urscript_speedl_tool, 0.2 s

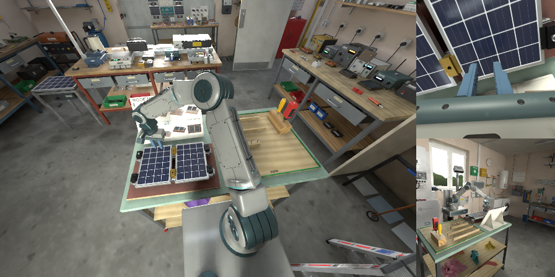R -271 601 463, 2 100 -1, -100 2 9, 23. Base. Camera 737, 0 76 65, 100 0 0

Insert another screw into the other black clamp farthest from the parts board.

speedl(in_tool([-0.078, -0.282, 0.014, 0.00, 0.00, 0.00]), a=5)
rq_move(201)
set_base([0.000, 0.000, 0.00])
